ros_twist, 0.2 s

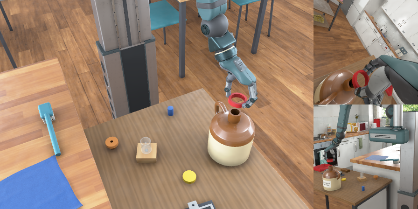R 591 138 1040, 4 -10 -99, 93 36 0, 48, tips 16 14 125, 24 78 126, 6 77 125. Camera 1121 -338 1681, -67 26 -69, 41 91 -5

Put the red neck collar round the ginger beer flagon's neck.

twist: {linear: {x: 0.000, y: -0.002, z: -0.025}, angular: {x: 0.02, y: 0.02, z: -0.04}}
gripper: {position: 0.033}
thumb: {thumb_x: 0.000, thumb_y: 0.000, thumb_z: 0.000}
index: {index_x: 0.000, index_y: 0.000, index_z: 0.000}
middle: {middle_x: 0.000, middle_y: 0.000, middle_z: 0.000}
